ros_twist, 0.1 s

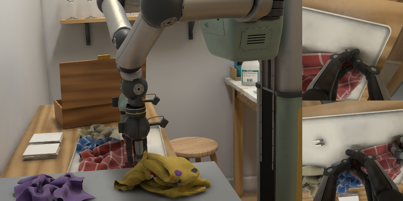R 413 -21 61, 1 2 -100, 17 98 2, 0, tips 0 -4 143, 23 -8 143, 0 12 149, -23 -8 143. L 424 133 21, 0 -3 -100, 6 100 -3, 0, tips 0 0 142, 23 8 143, 0 -17 146, -23 1 144. Base. Camera 665 1471 511, -21 -95 -22, -97 22 -5

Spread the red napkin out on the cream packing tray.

right_twist: {linear: {x: -0.006, y: 0.001, z: 0.006}, angular: {x: 0.00, y: 0.00, z: 0.00}}
right_gripper: {position: 0.000}
right_thumb: {thumb_x: 0.000, thumb_y: 0.000, thumb_z: 0.000}
right_index: {index_x: 0.000, index_y: 0.000, index_z: 0.000}
right_middle: {middle_x: 0.000, middle_y: 0.000, middle_z: 0.000}
right_ring: {ring_x: 0.000, ring_y: 0.000, ring_z: 0.000}
left_twist: {linear: {x: 0.001, y: -0.002, z: 0.020}, angular: {x: 0.00, y: 0.00, z: 0.00}}
left_gripper: {position: 0.000}
left_thumb: {thumb_x: 0.000, thumb_y: 0.000, thumb_z: 0.000}
left_index: {index_x: 0.000, index_y: 0.000, index_z: 0.000}
left_middle: {middle_x: 0.000, middle_y: 0.000, middle_z: 0.000}
left_ring: {ring_x: 0.000, ring_y: 0.000, ring_z: 0.000}
cmd_vel: {linear: {x: 0.000, y: 0.000}, angular: {z: 0.00}}
